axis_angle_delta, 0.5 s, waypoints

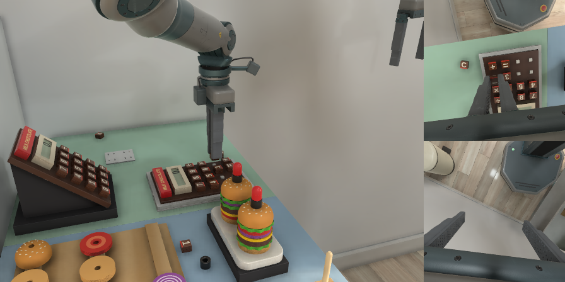R 317 -307 201, 0 0 -100, 0 100 0, 128. L 391 337 56, 0 0 -100, -95 31 0, 17. Base. Camera -257 807 460, 74 -52 -43, -58 -81 0

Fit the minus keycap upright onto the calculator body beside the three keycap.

right position: 0.0 0.0 0.0; rotation: 0.79 -0.59 -0.18 0.1
left position: 0.0 0.1 -3.1; rotation: 0.18 0.12 0.98 0.1; gripper: 0.0
base: 0.0 0.0 0.0
